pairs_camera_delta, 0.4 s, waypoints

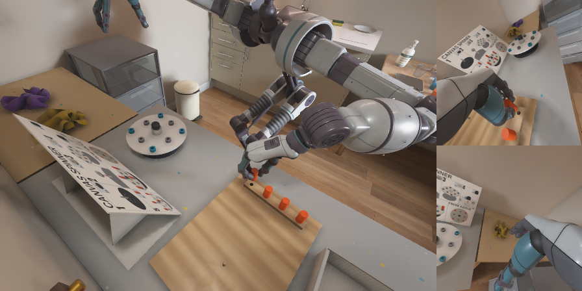R -343 -444 737, -5 69 72, -87 32 -37, 119, tips 21 -14 152, 30 130 154, 6 130 155. L 119 84 637, -6 69 72, 100 5 3, 11, tips 21 -43 152, 34 -75 154, 7 -75 154. Camera 1405, 6 -69 -72

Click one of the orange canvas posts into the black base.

R: position x=+0 y=+0 z=+0 index index_x=+0 index_y=+0 index_z=+0 middle middle_x=+0 middle_y=+0 middle_z=+0 | L: position x=-47 y=-66 z=-37 rotation rx=+0.0 ry=+0.2 rz=-0.1 grip=-11 thumb thumb_x=+5 thumb_y=-38 thumb_z=-18 index index_x=-4 index_y=+23 index_z=-9 middle middle_x=+0 middle_y=+22 middle_z=-10
